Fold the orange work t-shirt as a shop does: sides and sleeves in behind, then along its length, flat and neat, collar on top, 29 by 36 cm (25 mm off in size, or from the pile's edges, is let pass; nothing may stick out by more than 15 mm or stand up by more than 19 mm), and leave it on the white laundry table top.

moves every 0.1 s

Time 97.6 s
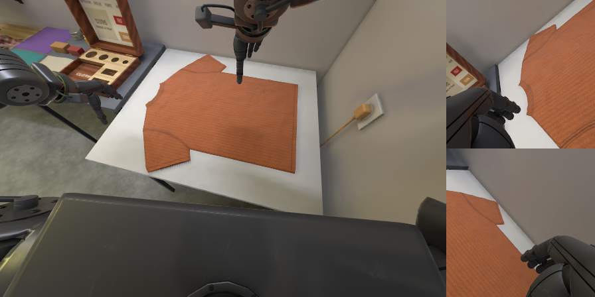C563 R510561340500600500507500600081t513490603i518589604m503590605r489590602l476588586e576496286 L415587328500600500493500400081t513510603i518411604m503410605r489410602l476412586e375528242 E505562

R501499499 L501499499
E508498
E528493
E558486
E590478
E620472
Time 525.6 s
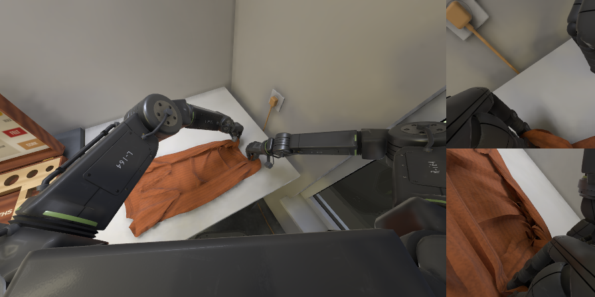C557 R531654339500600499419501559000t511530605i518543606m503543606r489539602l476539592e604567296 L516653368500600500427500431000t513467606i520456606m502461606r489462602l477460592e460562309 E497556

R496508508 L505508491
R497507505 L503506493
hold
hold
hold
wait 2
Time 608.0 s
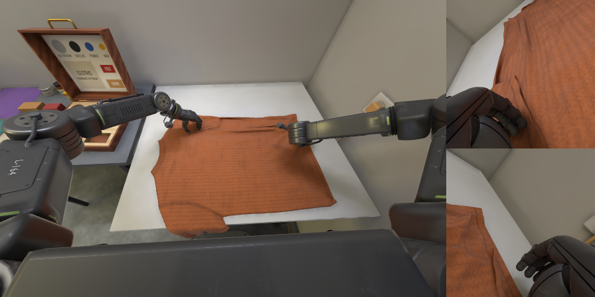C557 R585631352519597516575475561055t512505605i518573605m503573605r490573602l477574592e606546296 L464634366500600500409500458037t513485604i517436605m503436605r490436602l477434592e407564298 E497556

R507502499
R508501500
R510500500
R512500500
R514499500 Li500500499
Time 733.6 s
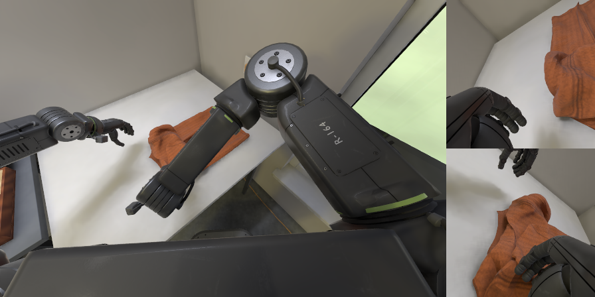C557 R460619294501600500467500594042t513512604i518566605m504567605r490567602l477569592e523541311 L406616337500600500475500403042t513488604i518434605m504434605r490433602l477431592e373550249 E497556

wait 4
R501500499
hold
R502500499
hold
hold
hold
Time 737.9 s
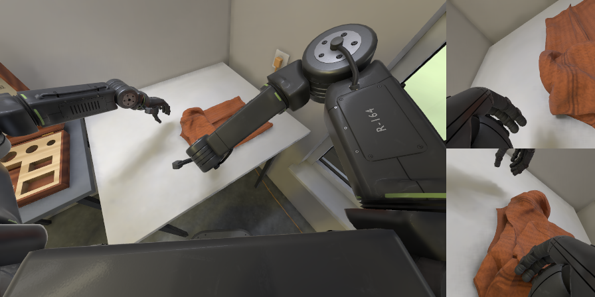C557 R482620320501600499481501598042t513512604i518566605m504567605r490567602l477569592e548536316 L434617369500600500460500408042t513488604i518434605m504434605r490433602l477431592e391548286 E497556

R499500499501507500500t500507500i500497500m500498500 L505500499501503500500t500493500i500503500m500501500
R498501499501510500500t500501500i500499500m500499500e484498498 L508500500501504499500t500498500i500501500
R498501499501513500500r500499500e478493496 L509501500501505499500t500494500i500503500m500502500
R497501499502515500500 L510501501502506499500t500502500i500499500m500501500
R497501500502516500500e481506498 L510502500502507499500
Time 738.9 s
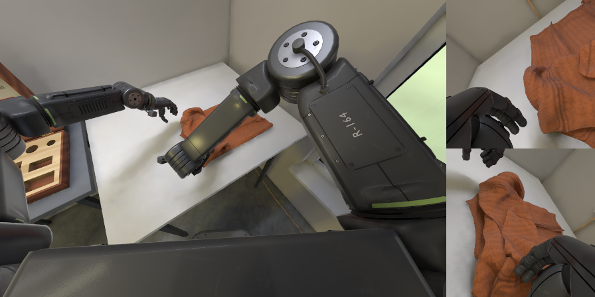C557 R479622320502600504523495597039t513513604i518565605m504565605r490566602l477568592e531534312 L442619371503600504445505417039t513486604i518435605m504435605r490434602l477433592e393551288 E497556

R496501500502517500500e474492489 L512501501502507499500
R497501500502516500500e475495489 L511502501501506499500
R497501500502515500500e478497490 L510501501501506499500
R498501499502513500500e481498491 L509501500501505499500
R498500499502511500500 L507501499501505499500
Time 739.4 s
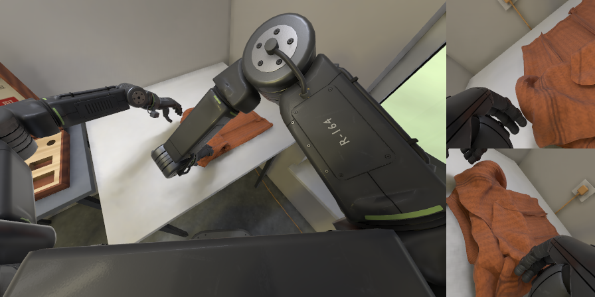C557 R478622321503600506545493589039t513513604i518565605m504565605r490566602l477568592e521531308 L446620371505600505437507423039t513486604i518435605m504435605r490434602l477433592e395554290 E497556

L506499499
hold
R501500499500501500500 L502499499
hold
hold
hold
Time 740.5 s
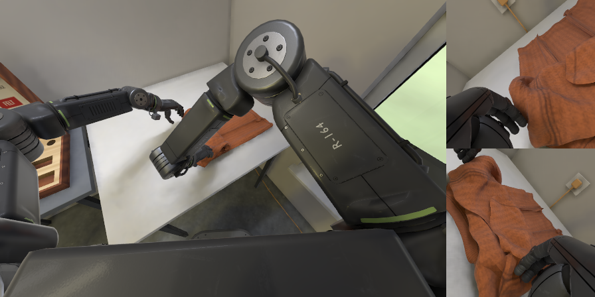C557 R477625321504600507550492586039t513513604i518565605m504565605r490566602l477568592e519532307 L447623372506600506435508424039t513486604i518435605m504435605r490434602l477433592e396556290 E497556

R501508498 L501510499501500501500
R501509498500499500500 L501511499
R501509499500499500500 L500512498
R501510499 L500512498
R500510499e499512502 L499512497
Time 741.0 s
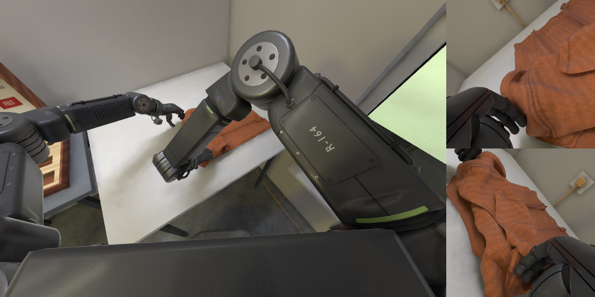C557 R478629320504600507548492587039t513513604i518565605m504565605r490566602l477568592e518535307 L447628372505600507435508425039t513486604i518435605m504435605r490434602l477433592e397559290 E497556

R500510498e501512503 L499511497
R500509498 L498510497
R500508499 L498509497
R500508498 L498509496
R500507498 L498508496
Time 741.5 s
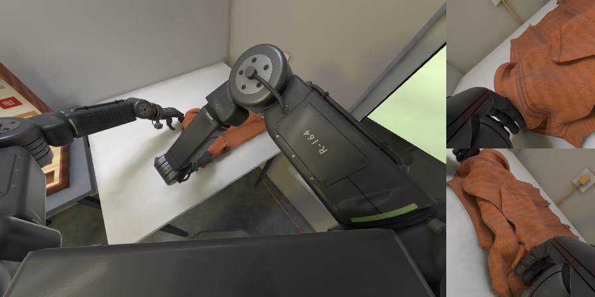C557 R477633320504600507548492587039t513513604i518565605m504565605r490566602l477568592e517539308 L445633371505600507435508425039t513486604i518435605m504435605r490434602l477433592e396562290 E497556

R500505499 L498506497
L499504497
R501501499
R501500499 L501500498
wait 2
Li500500501
R501500499 L501500499
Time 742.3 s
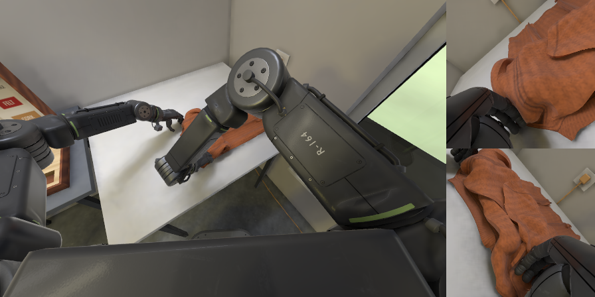C557 R477634320504600507549492587039t513513604i518565605m504565605r490566602l477568592e517541308 L445634370505600507435508424039t513486604i518434606m504435605r490434602l477433592e396563290 E497556

R501501499 L501501499
L501502499i500501500
L502502499
L502502499
Ri500499500
R501501500
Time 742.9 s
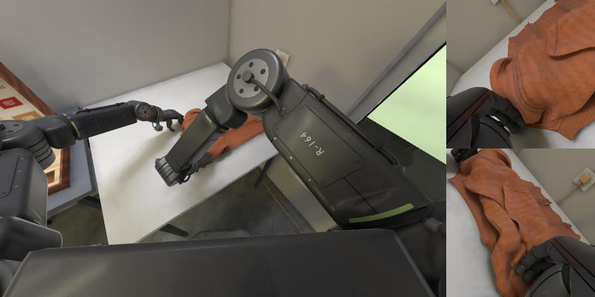C557 R477634320504600507549492587039t513513604i518565605m504565605r490566602l477568592e517541308 L445635370505600507435508424039t512487604i517435606m504435605r490434602l477433592e396563290 E497556

L501501499t500500501
hold
Li500500499
Rm499500499
Lt501500500
Rm499500500
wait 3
R501501499 Li501500501
Ri499500501
Rm501500501
hold
hold
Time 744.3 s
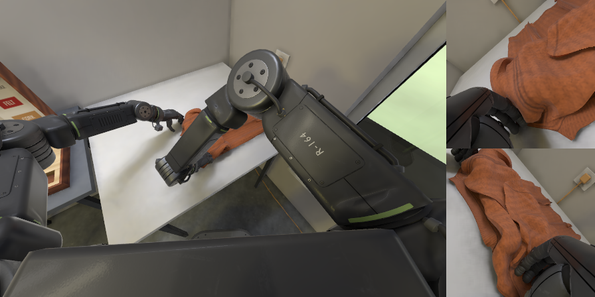C557 R477635320504600507549492587039t513514604i517565606m504565606r490566602l477568592e517541308 L445634370505600507435508424039t513486605i518435606m504435605r490434602l477433592e397563290 E497556

Rt500500501
hold
Ri501500500 Li499500500
Rt500502500i501495499m500497499r500498500l500497500
R501501500t500505499i501492499m500494499r500495500l500495500 Lt501500499
Rt500505500l500495500 Li500501499
Rt500505500i500494500m500495500r500495500l500495500
Rt500504500i500495500m500496500r500495500l500495500 Lt501500500
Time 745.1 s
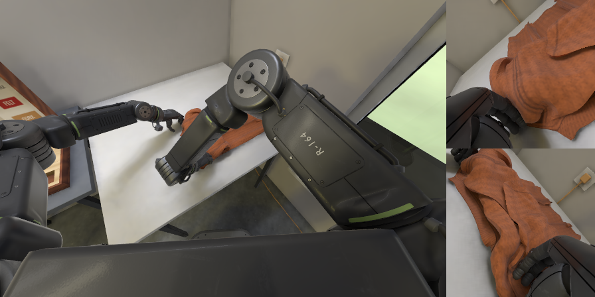C557 R477635320504600507549492587029t513517605i518558605m504559605r490561602l477562592e517541308 L445635370505600507435508425039t513487604i517435605m504435605r490434602l477433592e397563290 E497556

Rt500505500i500495500m500496501r500495500l500495500 L501501499
Rt500505500i500494500m500496501r500495500l500495500
Rt500505500i500494500m500496500r500495500l500495500 Lt501499501
Rt500505500i500493500m500495500r500495500l500495500 Li500500501
Rt500505500i500493500m500495500r500495500l500495500
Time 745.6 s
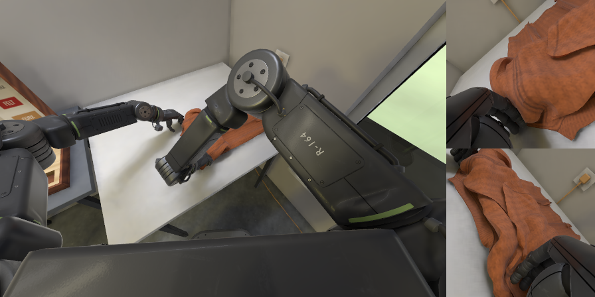C557 R477635320504600507549492587016t513524605i518552606m504553605r490553602l477554592e517541308 L445635370505600507435508425039t513487604i517435605m504435605r490434602l477433592e396563290 E497556

Rt500505500i500492499m500495500r500495500l500495500
Rt499506500i499491499m500494500r500495500l500495500
Rt499507500i499491499m500494500r500495500l500495500
Rt499507499i500492498m500495500r500495500l501495500 Li500499500
R501501499t500508499i500493498m500494500r500495500l501495500
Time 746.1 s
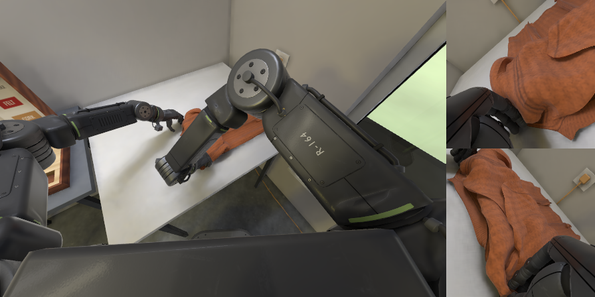C557 R477634320504600507549492587004t513529606i518544606m504547606r490545602l476547592e517541308 L445635370505600507435508425039t513486605i517435606m504435605r490434602l477433592e396563290 E497556

Rt500505499i500498499m500494499r500495500l500495500
Rt500504499m500493499r500495500l500495500
Rm500493499r500496500
Rt501513497i499494498m500498499
Rt501520493i499490496m500497497 Li501500499
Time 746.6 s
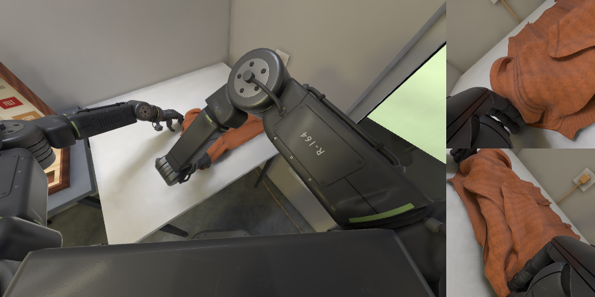C557 R477634320504600507549492587001t513529606i518542605m503542606r490539603l477540592e517541308 L445635370505600507435508425039t513486605i517435606m504435605r490434602l477433592e396563290 E497556

Rt502526490i499488495m500495496
R501501500
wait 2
R501501501
Li499500501
R502501501
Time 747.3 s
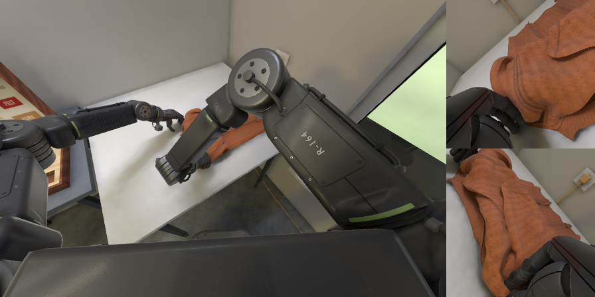C557 R477634321504600507549492587000t513529606i522541605m502543605r490538602l477540592e517541308 L445635371505600507435508425039t513486605i518435605m504435605r490434602l477433592e397563290 E497556

hold
R502501501
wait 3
R501501500
hold
hold
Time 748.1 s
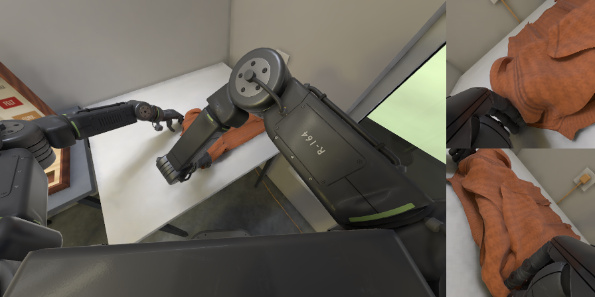C557 R477634321504600507549492587000t513529606i522541605m502543605r490538602l477540592e517541308 L445635371505600507435508425039t513486605i517435606m504435605r490434602l477433592e397563290 E497556

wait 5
L499500499499500500500
R501500500499500500500e503503502 L496499498
R501499500e505504503 L494497497499499501500t500501499i501501499
R501498500499500501500 L493494497499499501500
R501498499499500501500 L492492495498499501500t499501500
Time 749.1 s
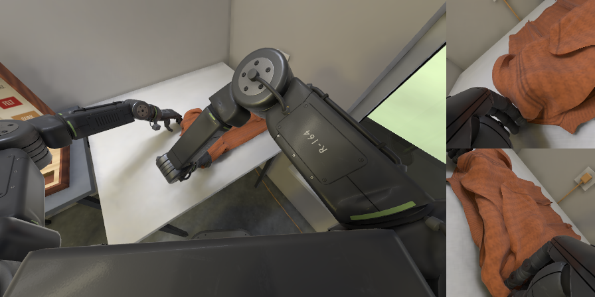C557 R477634321504600506549493587000t513530606i522540605m502543605r490538602l477540592e519541309 L442633370504600505435506424039t513487604i518436605m504435605r490434602l477433592e396562289 E497556

R501497499499500501500 L493491494498500501500
R500497499499500501500 L493491492498500502500i499499501
R500497499499500501500 L494490492498500502500
R500497499498500501500 L495491491498500502500
R501497499 L496491491498500502500
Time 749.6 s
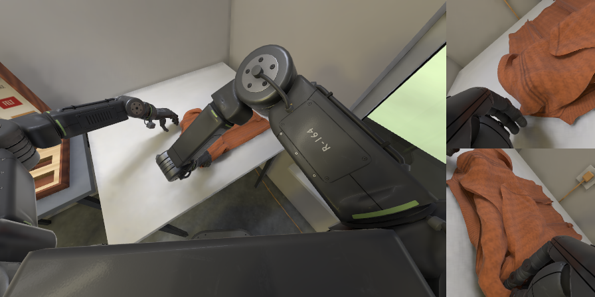C557 R477633321502600504549496587000t512532605i522540605m502542605r490538602l477540592e520540309 L439630366502600502435502424040t512487604i517435606m504435605r490434602l477433592e393559287 E497556

R501497499499500501500e506501503 L497492492498500502500
L498493493
hold
hold
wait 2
L502498500501500499500t500494500i500506500m500505500r500506500l500505500
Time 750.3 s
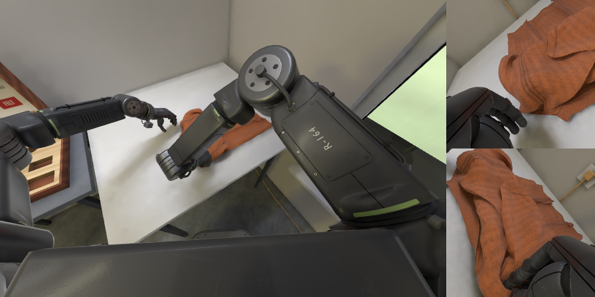C557 R477632321502600503549497587000t512532605i522540605m502542605r490538602l477540592e521541310 L438628364500600500435500424040t512487604i517435606m504435605r490434602l477433592e391558285 E497556

L503498501503500497500t500489500i500512500m500511500r500511500l500511500
L504498502505500496500t500488500i500513500m500511500r500512500l500511500
L505498503507500494500t500489500i500510500m500512500r500511500l500511500
L506498504508500494500t500496500i500507499m500505500r500506500l500505500
L506498505509500493500t500496500m500504500r500504500l500504500
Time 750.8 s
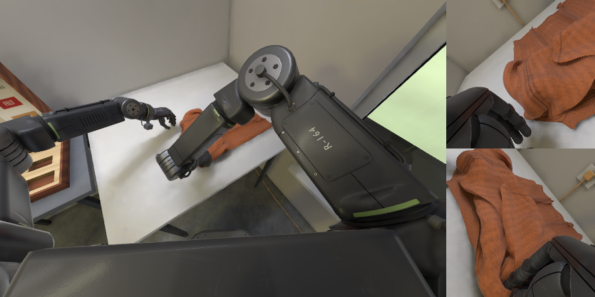C557 R477632321502600503549497587000t512532605i522540605m502542605r490538602l477540592e521541310 L440628366507599507436510424011t513473605i517450606m504449605r490449603l477447592e390560284 E497556

L507498505509500492500t500498499i500503499m499500500
L507499505509501492500t501493498i500504499m500502500
L508500505509501492500t500499500i500499500m499500500
L509500506509500492500t500494498i500502499m500502499
L510500506508500493500t499502501i500498501m500501500
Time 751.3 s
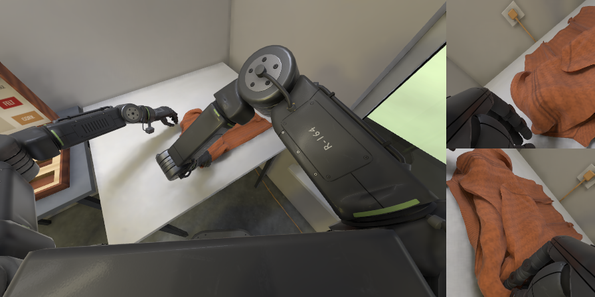C557 R477632321502600503549497587000t512532605i522540605m502542605r490538602l477540592e521541310 L443628369518596520437527427005t513469604i517453605m503451605r490451602l477449592e390566282 E497556

L511501507507500494500t500498499i500501500
L511502506506500495500t501493498i500504499m500502500
L510503505506500495500t500501501i500499500m500500501
L508504503505500496500
L506505502m500499500
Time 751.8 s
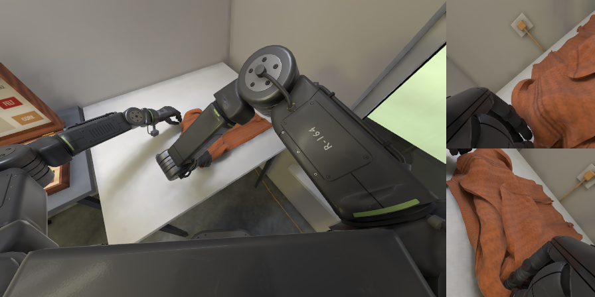C557 R477632321502600503549497587000t512532605i522540605m502542605r490538602l477540592e521541310 L447629373526592529440539430003t513468604i517453605m503452606r490451602l477449592e392573281 E497556

L504506501
L503507501t500501500
L503508500
L503508500
L502508499
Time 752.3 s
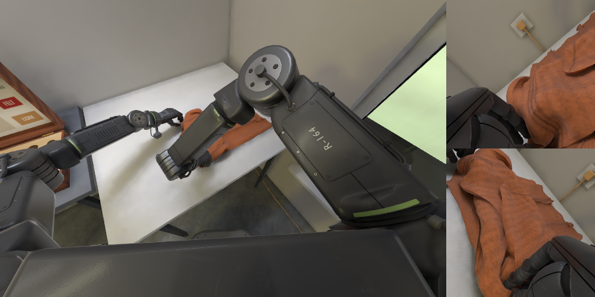C557 R477632321502600503549497587000t512532605i522540605m502542605r490538602l477540592e521541310 L448632374526592530440540431006t512470604i517451605m503452605r490451602l477449592e393577281 E497556

L502506499
L502503499
hold
L501500499
hold
hold
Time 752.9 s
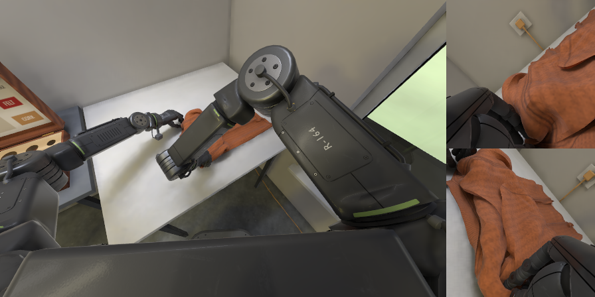C557 R477632321502600503549496587000t512532605i522540605m502542605r490538602l477540592e521541310 L448634374526592530440540431006t513469605i517451605m503452605r490451602l477449592e394578281 E497556

hold
hold
hold
Lt500501500
hold
hold
hold
Lt500501501
hold
hold
hold
Lt500502500
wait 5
Lt500502501
hold
hold
hold
Lt500503500
hold
hold
hold
L502499499498500502500
L502499500496500504500
L503500500493499506500e505477516
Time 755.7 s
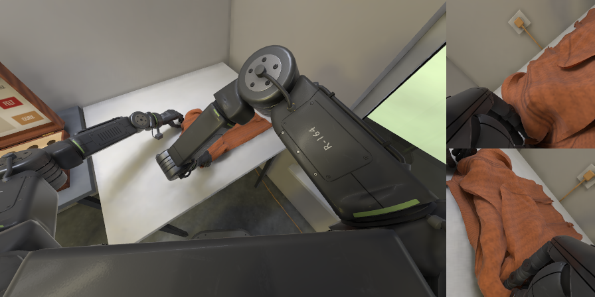C557 R477632321502600503549496587000t512532605i522540605m502542605r490538602l477540592e521541310 L448634374525593528439538430006t513470604i517451605m503452605r490451602l477449592e394577283 E497556

L502500501491499508500t500502501
L502500501491499508500
L501500500492500507500
L499500499495500505500
L497500497t500503501
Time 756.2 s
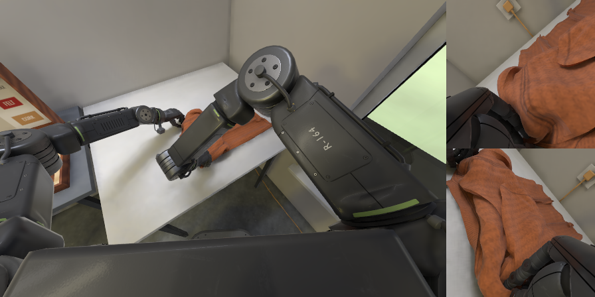C557 R477633321502600503549497587000t512532605i522540605m502542605r490538602l477540592e521541310 L448635374515597517437523426005t513469604i517451605m503452605r490451602l477449592e396568289 E497556

L494500496
L493500494
L492500494i501500501
L491500493t499504501
L491500493
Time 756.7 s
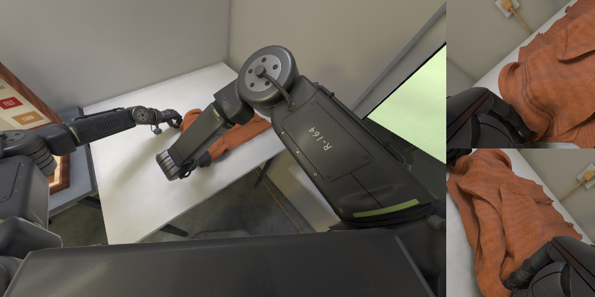C557 R477632321502600503549496587000t512532605i522540605m502542605r490538602l477540592e521541310 L445635372514598517437522426006t513469605i518450606m503452605r490451602l477449592e395567287 E497556

L490500493i500501500
L490500493
L490500493t499504501i499502499
L491500494
L492500494
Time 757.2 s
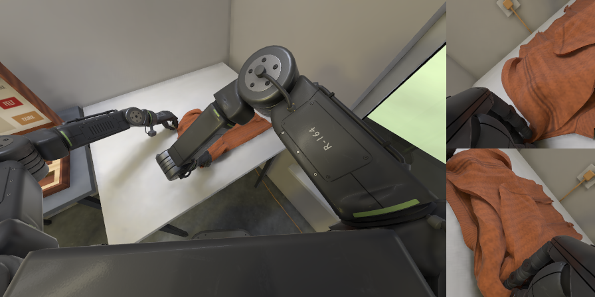C557 R477633321502600503549497587000t512532605i522540605m502542605r490538602l477540592e521541310 L441634370515598517437522426006t513470605i518452605m503452605r490451602l477449592e392568284 E497556

L493500495
L494500495t498504500i500499500
hold
hold
hold
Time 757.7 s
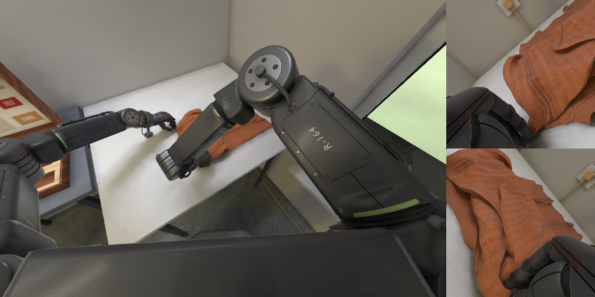C557 R477632321502600503549496587000t512532605i522540605m502542605r490538602l477540592e521541310 L438635368514598517437522426006t512470604i517452605m503452605r490451602l477449592e390568282 E497556

Lt499504501
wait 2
L500497499t500506501i500498500m500497500r500498500l500498500
L500494499t500513501i500492500m500492500r500492500l500493500
L501491498500500501500t500520500i500487500m500487500r500487500l501490500
L502489498t500518499i500486500m500486500l500488500
L502488498t500507499r500490500l500490500
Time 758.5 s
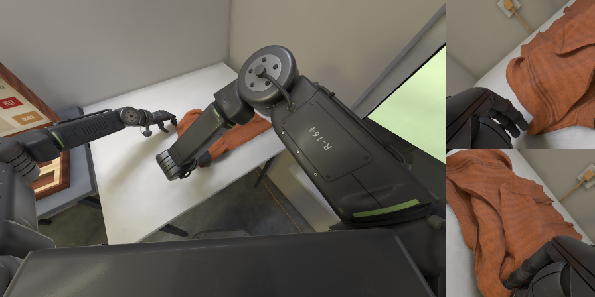C557 R477632321502600503549497587000t512532605i522540605m502542605r490538602l477540592e521541310 L438632368514598516437521426039t512489604i518438605m503438605r490439603l477437592e390566281 E497556

L502488498499500501500t501500500
L503488497t501497500e499490501
L504489497e500490503
L506489497
L508490497t500499500
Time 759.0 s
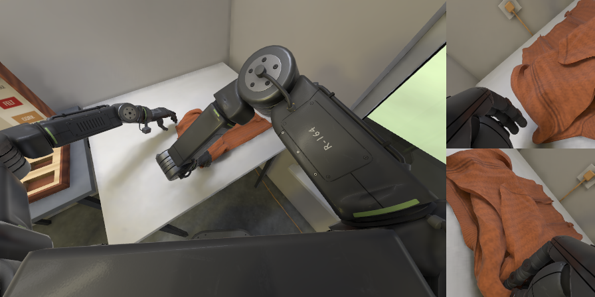C557 R477632321502600503549497587000t512532605i522540605m502542605r490538602l477540592e521541310 L439628367513598515436520425040t513487604i518435605m503435605r490434603l477433592e389562282 E497556

L509491497
L510492497
L510493497
L509494497
hold
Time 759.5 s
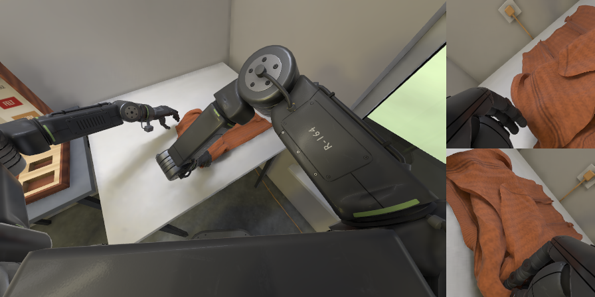C557 R477632321502600503549497587000t512532605i522540605m502542605r490538602l477540592e521541310 L443625366513598515436520426039t513486604i518435605m503435605r490434603l477433592e389559282 E497556

L504498498
hold
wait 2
L502500499
L503502499501500499500
L503504498502500499500
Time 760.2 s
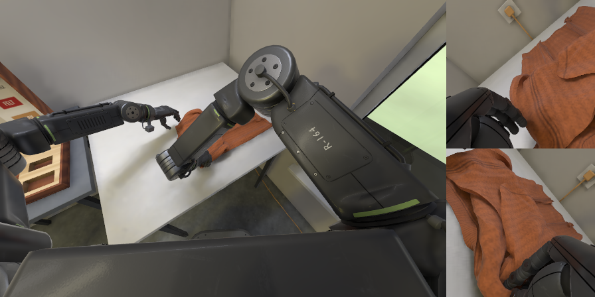C557 R477632321502600503549497587000t512532605i522540605m502542605r490538602l477540592e521541310 L444625366513598516436520426039t513486604i518435605m503435605r490434603l477433592e389559283 E497556

L504505498503500498500
L504506497
L504507497503500498500
L503507498503500498500
L502508498503500498500
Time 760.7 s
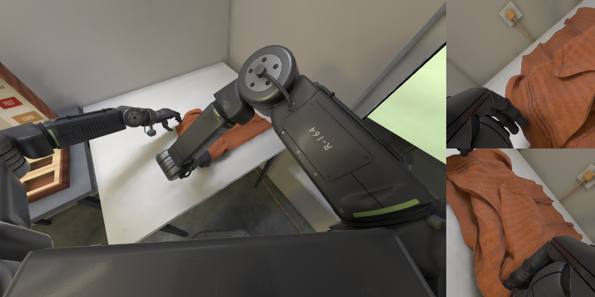C557 R477632321502600503549497587000t512532605i522540605m502542605r490538602l477540592e521541310 L445628366516597519437525427039t513486604i518435605m503435605r490434603l477433592e389562282 E497556

L502508498
L502508498
L502507498499500500500
L501507499498500501500
L501507499496501504500
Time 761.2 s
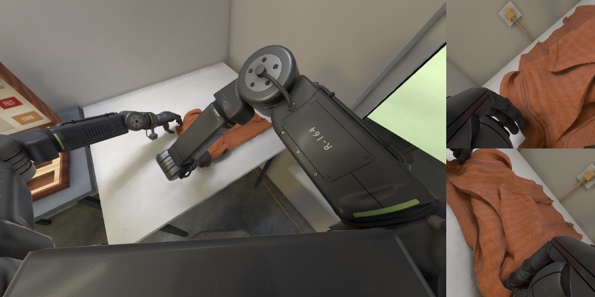C557 R477632321502600503549497587000t512532605i522540605m502542605r490538602l477540592e521541310 L445632366517597520437526427039t513486604i518435605m503435605r490434603l477433592e390565282 E497556

L501506499493500507500
L500504499491500509500e510486514
L500502499490500509500e512486516
L500501499493500507500
hold
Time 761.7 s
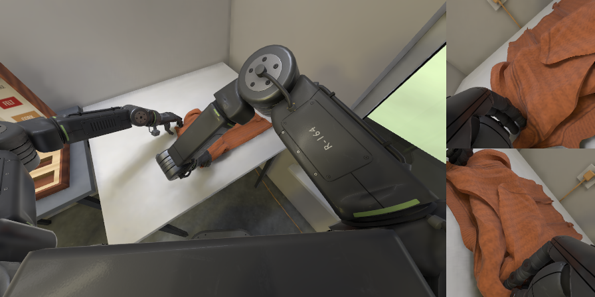C557 R477632321502600503549497587000t512532605i522540605m502542605r490538602l477540592e521541310 L444634366507599508435511425039t513486604i518435605m503435605r490434603l477433592e393560287 E497556

hold
hold
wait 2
L501500499
L501501499
hold
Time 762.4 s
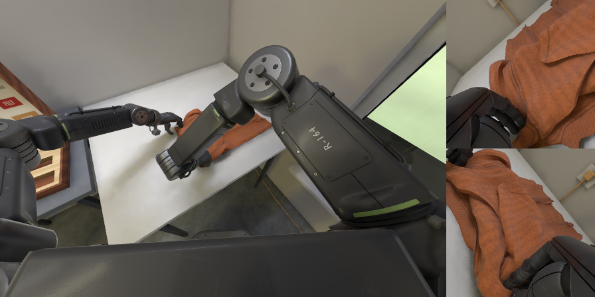C557 R477632321502600503549497587000t512532605i522540605m502542605r490538602l477540592e521541310 L444634366506600507435509425040t513486604i518434605m503435605r490434603l477433592e393560287 E497556

L501501499
Li500501500
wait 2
Lt500499500i500502500m500501500r500502500
Lt500495500i500505500m500505500r500506500l500504500
hold
Li500505500m500505500r500506500
Lt500496500i500505500m500505500r500506500l500504500
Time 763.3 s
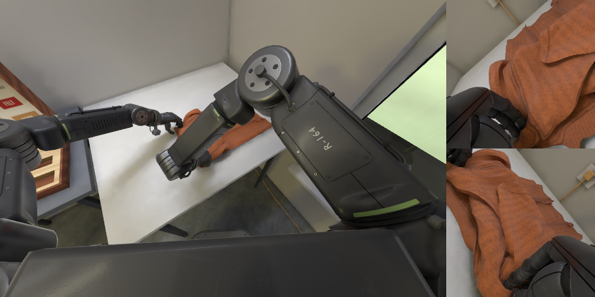C557 R477632321502600503549497587000t512532605i522540605m502542605r490538602l477540592e521541310 L444634366506600508435510425031t513482604i518437605m503440605r490441603l477437592e393560287 E497556

Li500505500m500505500r500506500l500504500
Lt500497500i500506500m500505500r500506500l500504500
Lt500496500i500506500m500505500r500506500l500505500
L501501499i500507500m500505500r500506500l500505500
Lt500496500i500507499m500505500r500506499l500505500
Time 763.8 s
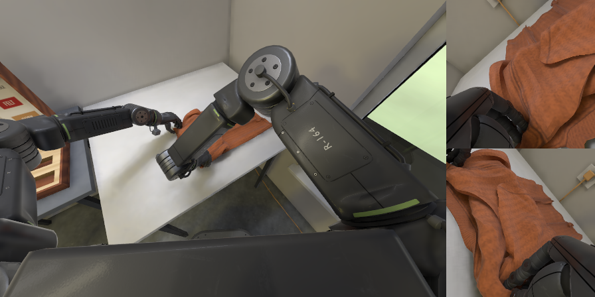C557 R477632321502600503549496587000t512532605i522540605m502542605r490538602l477540592e521541310 L444634366506600508435510425020t513477604i518442606m503448605r490450603l476444592e393560288 E497556

Lt500496500i500508499m500505500r500506499l500506500
Lt499496500i500508499m500505500r500506500l500506500
Lt499496500i500506500m500505500l501506500
Lt500495500i500502500m500505500r500505500l501506500
Lt500495500m500505500r500506500l500506500
